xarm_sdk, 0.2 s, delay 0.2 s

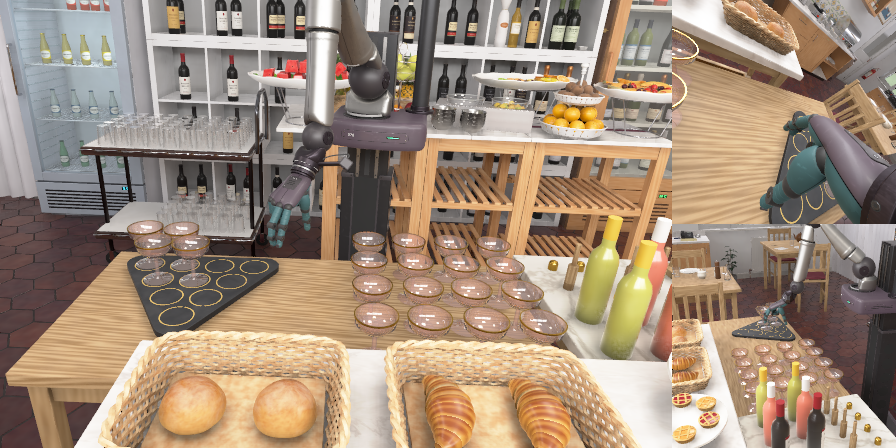R 497 -114 160, 1 -1 -100, 92 -40 1, 96, tips 15 -12 123, 24 106 124, 6 106 125, -10 40 66, -21 39 59. Base. Camera 1530 151 639, -91 -14 -39, -17 98 4
arm.set_servo_cartesian([497.1, -113.8, 159.8, 179.5, 0.2, 66.3])
arm.set_gripper_position(850)
arm.move_thumb(15.2, -12.0, 123.0)
arm.move_index(23.7, 106.0, 123.8)
arm.move_middle(6.4, 106.4, 125.1)
arm.move_ring(-9.9, 40.0, 66.0)
arm.move_little(-21.5, 38.8, 59.3)
base.move(0.0, 0.0, 0.0)

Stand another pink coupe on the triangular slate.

arm.set_servo_cartesian([481.7, 4.8, 147.9, 179.6, 0.2, 68.7])
arm.move_thumb(15.0, -11.6, 123.5)
arm.move_index(23.8, 106.1, 123.8)
arm.move_middle(6.4, 106.9, 125.4)
arm.move_ring(-9.9, 40.1, 65.9)
arm.move_little(-21.3, 38.8, 59.5)
